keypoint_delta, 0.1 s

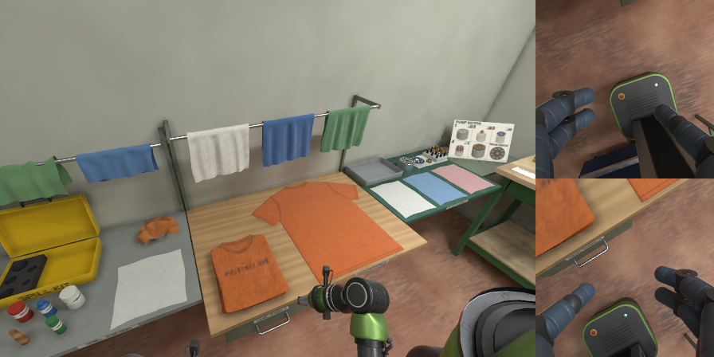R 156 727 374, 3 93 38, 100 0 -7, 59, tips 0 -39 145, 12 37 146, -12 37 146. L -159 738 167, 1 98 17, 100 0 -7, 59, tips 0 38 146, 12 -37 146, -12 -37 146. Base. Head -20 35. Camera 1779, 0 57 82, 100 0 0

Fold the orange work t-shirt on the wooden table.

R501500500495500501504501500t500499500i500500500m500500500 L501500500504500500495500501t500500500i500499500m500499500 B517452519
